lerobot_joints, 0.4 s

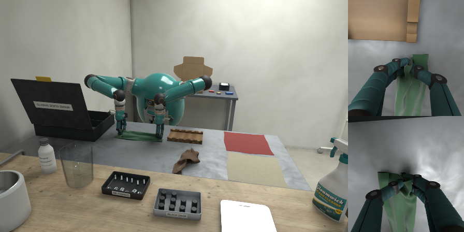R joints 124 60 -88 99 -77 82 64, 524 -123 18, 0 0 -100, -100 -1 0, 0, tips 0 -12 145, 12 4 146, -12 6 147. L joints 135 58 -104 98 -70 72 62, 527 121 17, 1 0 -100, 100 0 1, 0, tips 0 12 145, 12 -1 146, -12 -8 146. Torso joints 370. Base. Camera 1723 395 621, -92 -15 -36, -17 99 3
{"right_j1.pos": 123.7, "right_j2.pos": 59.8, "right_j3.pos": -88.1, "right_j4.pos": 98.8, "right_j5.pos": -77.2, "right_j6.pos": 81.6, "right_j7.pos": 63.9, "right_grip.pos": 0, "right_thumb_x.pos": 0.0, "right_thumb_y.pos": -11.9, "right_thumb_z.pos": 145.0, "right_index_x.pos": 11.5, "right_index_y.pos": 4.2, "right_index_z.pos": 146.4, "right_middle_x.pos": -11.5, "right_middle_y.pos": 5.5, "right_middle_z.pos": 146.7, "left_j1.pos": 134.7, "left_j2.pos": 58.2, "left_j3.pos": -103.8, "left_j4.pos": 98.1, "left_j5.pos": -70.2, "left_j6.pos": 72.4, "left_j7.pos": 62.1, "left_grip.pos": 0, "left_thumb_x.pos": 0.0, "left_thumb_y.pos": 12.3, "left_thumb_z.pos": 144.5, "left_index_x.pos": 11.5, "left_index_y.pos": -1.0, "left_index_z.pos": 146.1, "left_middle_x.pos": -11.5, "left_middle_y.pos": -8.3, "left_middle_z.pos": 146.1, "t1.pos": 369.9, "forward.pos": 0.0, "left.pos": 0.0, "turn_left.pos": 0.0}

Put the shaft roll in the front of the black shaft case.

{"right_j1.pos": 124.5, "right_j2.pos": 59.6, "right_j3.pos": -87.7, "right_j4.pos": 98.4, "right_j5.pos": -76.4, "right_j6.pos": 82.7, "right_j7.pos": 64.0, "right_grip.pos": 0, "right_thumb_x.pos": 0.0, "right_thumb_y.pos": 6.4, "right_thumb_z.pos": 136.3, "right_index_x.pos": 11.5, "right_index_y.pos": -9.6, "right_index_z.pos": 139.6, "right_middle_x.pos": -11.5, "right_middle_y.pos": -9.8, "right_middle_z.pos": 139.4, "left_j1.pos": 135.4, "left_j2.pos": 58.1, "left_j3.pos": -103.4, "left_j4.pos": 97.6, "left_j5.pos": -69.4, "left_j6.pos": 73.6, "left_j7.pos": 62.1, "left_grip.pos": 0, "left_thumb_x.pos": 0.0, "left_thumb_y.pos": -3.8, "left_thumb_z.pos": 136.8, "left_index_x.pos": 11.5, "left_index_y.pos": 12.8, "left_index_z.pos": 139.1, "left_middle_x.pos": -11.5, "left_middle_y.pos": 4.7, "left_middle_z.pos": 140.6, "t1.pos": 369.8, "forward.pos": 0.0, "left.pos": -0.1, "turn_left.pos": 0.0}
